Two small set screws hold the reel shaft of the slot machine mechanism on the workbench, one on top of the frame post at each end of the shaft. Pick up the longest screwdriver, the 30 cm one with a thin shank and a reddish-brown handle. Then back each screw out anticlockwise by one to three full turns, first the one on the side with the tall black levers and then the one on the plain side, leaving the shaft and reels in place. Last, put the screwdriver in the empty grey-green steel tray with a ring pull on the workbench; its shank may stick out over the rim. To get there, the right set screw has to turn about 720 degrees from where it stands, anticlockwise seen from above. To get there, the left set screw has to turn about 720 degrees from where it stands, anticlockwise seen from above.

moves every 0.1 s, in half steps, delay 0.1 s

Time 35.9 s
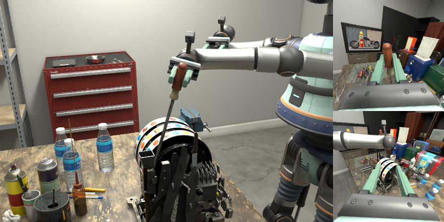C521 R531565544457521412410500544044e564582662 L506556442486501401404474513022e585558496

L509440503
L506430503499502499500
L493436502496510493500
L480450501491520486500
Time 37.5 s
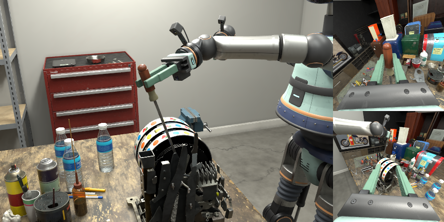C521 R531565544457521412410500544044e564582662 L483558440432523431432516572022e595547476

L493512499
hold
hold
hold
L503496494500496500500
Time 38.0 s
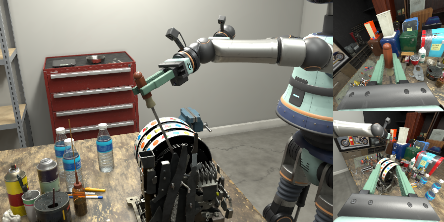C521 R531565544457521412410500544044e564582662 L482561440431526433435517574022e594549476

L505494491499494499500
L505498494499494499500
hold
L503506500
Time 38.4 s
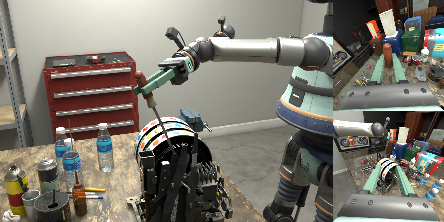C521 R531565544457521412410500544044e564582662 L483561439434526430432518571022e593549477

L503508500
hold
hold
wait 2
L501500499
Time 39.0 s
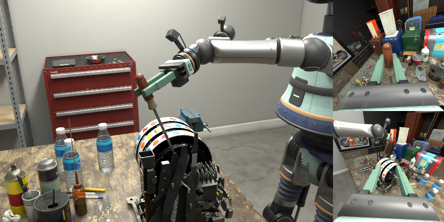C521 R531565544457521412410500544044e564582662 L483562439434526430432518571022e594550477

L503502497
L504504498
hold
hold
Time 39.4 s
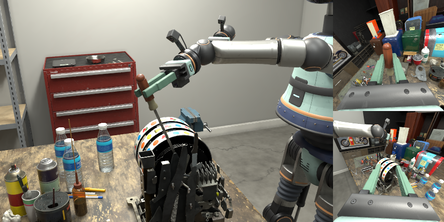C521 R531565544457521412410500544044e564582662 L483562438433526430432518571022e594549476

hold
L497504506503512500505
L497504511507522501500
L497504511516524507500
L495504514524520515500
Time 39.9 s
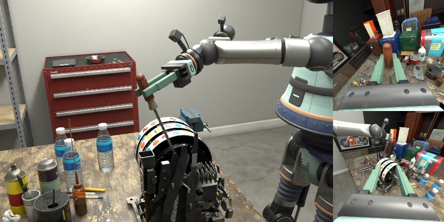C521 R531565545457521412410500544044e564582662 L483562439429526435437516576022e597548472

L493502516536506523505
L493500516548496531505
L492496517555492535505e504506493
L492496514555496532505
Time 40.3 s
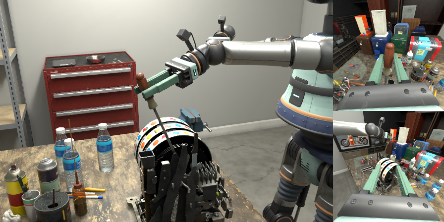C521 R531565544457521412410500544044e564582662 L482562441421528446441489580028e600549467

L491500519544516520505
L489508523534536508505
L489510523528544502505
L489510523523546502505
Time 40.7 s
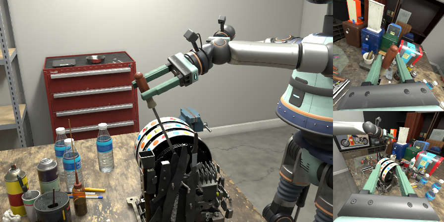C521 R531564544457521412410500544044e564582662 L481562444413531462452460578038e603551462

L491506516514532502505
L496502504507514504505
hold
L500502503
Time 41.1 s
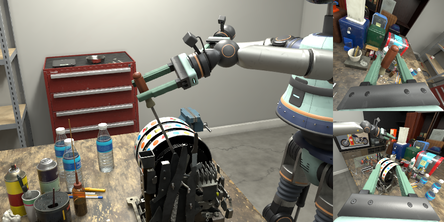C521 R531565544457521412410500544044e564582662 L479563447407533485470453583041e605554458

hold
hold
L499502501507510498500
L499502504511526497500
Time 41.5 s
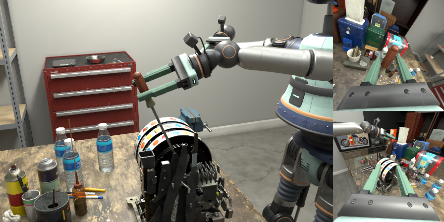C521 R531565544457521412410500544044e564582662 L479563447406532485471453583041e605554458

L502502507513536498500
L506498508516542501500
L516496512517546505505
L534490519513548515500
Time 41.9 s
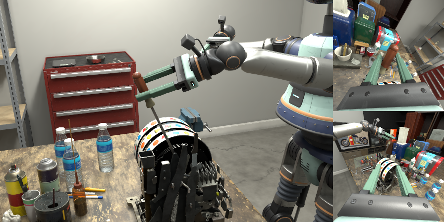C521 R531565544457521412410500544044e564582662 L480563448407535511490447584039e602560460

L544488520508542518505
L531492508503524511500
hold
L502504504501502499500
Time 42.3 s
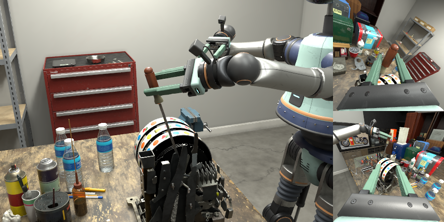C521 R531564544457521412410500544044e564582662 L487561451411523538519442579037e602565459

hold
hold
hold
hold
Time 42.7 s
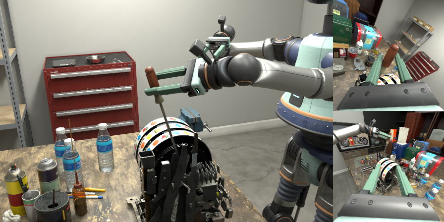C521 R531565544457521412410500544044e564582662 L487561452411523539520442579037e602565459

L491506497497486489508
L486508492492470482500
L486510492491462478500
L487508493491462478500
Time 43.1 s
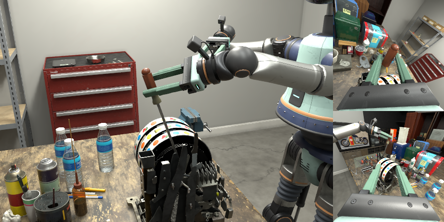C521 R531565544457521412410500544044e564582662 L485562451409532526504445583037e604563457

L490506493502468477508
L493500496515474478500
L496498499522480482508
L496496502524482487508
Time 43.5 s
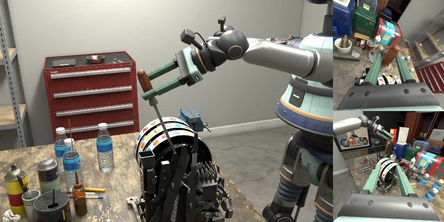C521 R531565544457521412410500544044e564582662 L483563449411546509479444580041e603556460

L497494503522486491508
L496496504520488494508
L497496506517492497508
L497496506511494500508
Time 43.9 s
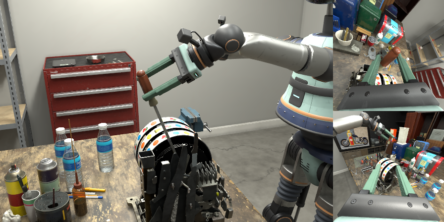C521 R531565544457521412410500544044e564582662 L482562449413550507471438572047e599554466

L499498504508496500508
hold
L499498504506496500508
hold
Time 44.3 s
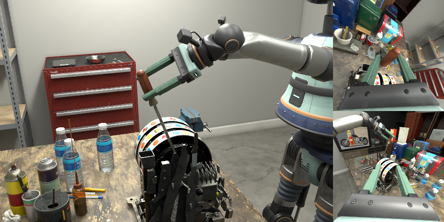C521 R531565544457521412410500544044e564582662 L482562449413549508470436571049e599554466

hold
L499502501504494498490
L497504503504486496500
L494508500505470489500
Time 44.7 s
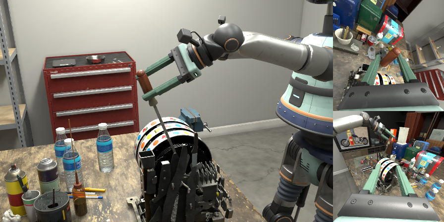C521 R531565544457521412410500544044e564582662 L482562449413550506468437571049e599554466

L493510499505454483500
L498508496504440487500
L505506494501430496490
L507506493500428503490
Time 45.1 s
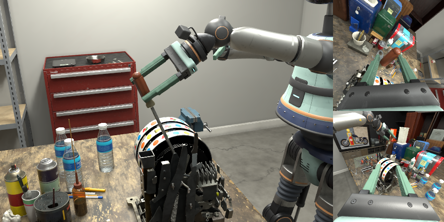C521 R531565544457521412410500544044e564582662 L481563447418553478446443562050e598550470

L508504494502430504490
L510504495503436506500
L507502498500452506500
L506504503496474502500
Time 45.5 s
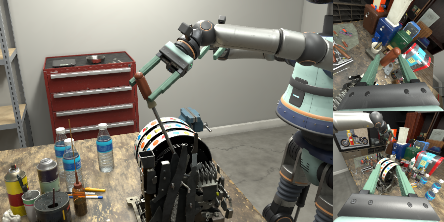C521 R531565544457521412410500544044e564582662 L483562443434547441425448542051e593547481

L504504504497486500500
hold
L502504504506494503500
hold
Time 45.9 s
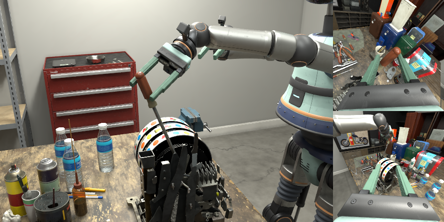C521 R531565544457521412410500544044e564582662 L483562443439545435422451539050e590549488

hold
L504502501503486511500
L511500497498474520500
L521496495492462529500
L528492496485454536500e482526530
